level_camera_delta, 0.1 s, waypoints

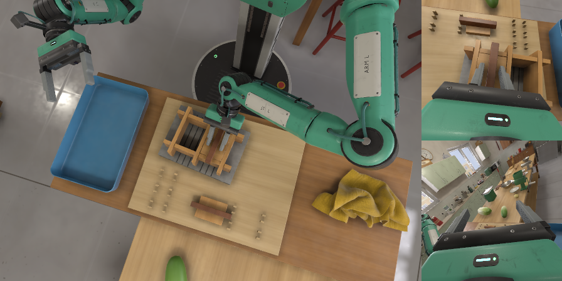R -341 646 276, 25 7 -97, -90 38 -20, 110. L 0 929 203, -27 74 -62, -92 0 40, 34. Camera 1051, -2 97 22, 100 2 0

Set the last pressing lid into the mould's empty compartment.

R500500500 L502480503500500500500
